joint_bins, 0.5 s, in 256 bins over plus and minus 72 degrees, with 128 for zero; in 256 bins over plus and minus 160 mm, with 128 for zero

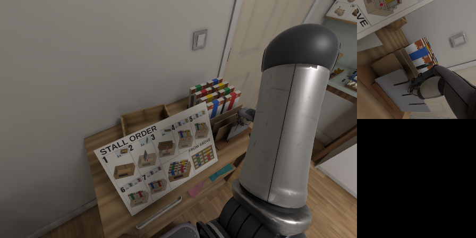R joints 145 25 -58 116 106 -48 -154, 354 -490 143, 13 -20 -97, 99 2 12, 0, tips 13 32 105, 20 44 106, 6 45 105, -8 34 52. Torso joints 819. Base. Head -29 49. Camera 119 -41 649, 58 -31 -75, -48 -88 0

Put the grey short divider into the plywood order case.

136 105 120 118 94 116 168 0 128 128 128 128 127 128 128 128 128 128 128 126 128 128 128 128 128 128
